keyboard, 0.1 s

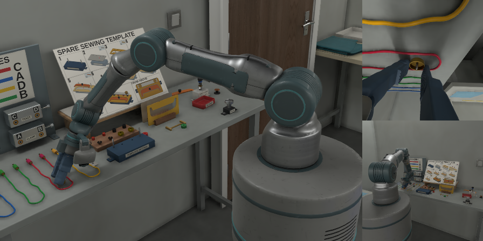R -450 811 1213, -42 84 -34, 46 -12 -88, 31. Camera 832, -2 44 90, 100 4 0

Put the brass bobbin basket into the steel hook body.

> r3 x10
